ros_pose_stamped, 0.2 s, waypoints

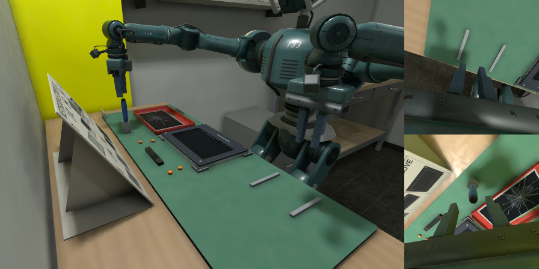R 645 -239 176, 0 0 -100, -43 -90 0, 50. L 374 361 182, 0 0 -100, 21 -98 0, 22. Base. Camera 793 647 392, -44 -80 -41, -88 48 2
right_pose: {position: {x: 0.6448, y: -0.2394, z: 0.1757}, orientation: {x: -0.976, y: 0.218, z: -0.001, w: 0.001}}
right_gripper: {position: 0.0496}
left_pose: {position: {x: 0.3743, y: 0.3607, z: 0.1818}, orientation: {x: -0.994, y: -0.107, z: 0.001, w: 0.001}}
left_gripper: {position: 0.0217}
base: {forward: 0.0000, left: 0.0000, turn_left: 0.000}

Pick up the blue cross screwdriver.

right_pose: {position: {x: 0.6448, y: -0.2394, z: 0.1157}, orientation: {x: -0.977, y: 0.214, z: -0.001, w: 0.001}}
left_pose: {position: {x: 0.3745, y: 0.3604, z: 0.1811}, orientation: {x: -0.994, y: -0.107, z: 0.001, w: 0.001}}
